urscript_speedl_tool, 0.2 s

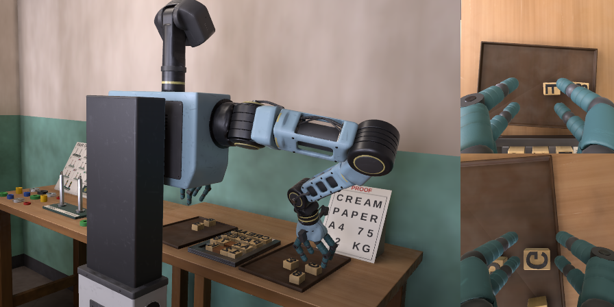R 271 436 1153, 29 91 29, 72 0 -69, 47, tips 19 -32 131, 19 31 131, -19 32 131, -19 -32 131. L -127 348 1482, -30 93 23, 61 0 79, 46, tips 19 31 131, 19 -31 131, -19 -32 131, -19 32 131. Base. Camera 484, 0 12 99, 100 -4 0

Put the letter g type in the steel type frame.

speedl(in_tool([-0.011, -0.002, 0.028, 0.00, 0.00, 0.00]), a=5) # right
rq_move(148) # right
set_thumb([0.000, 0.000, 0.000]) # right
set_index([0.000, 0.000, 0.000]) # right
set_middle([0.000, 0.000, 0.000]) # right
set_ring([0.000, 0.000, 0.000]) # right
speedl(in_tool([0.000, 0.000, 0.000, 0.00, 0.00, 0.00]), a=5) # left
rq_move(148) # left
set_thumb([0.000, 0.000, 0.000]) # left
set_index([0.000, 0.000, 0.000]) # left
set_middle([0.000, 0.000, 0.000]) # left
set_ring([0.000, 0.000, 0.000]) # left
set_base([0.000, 0.000, 0.00])
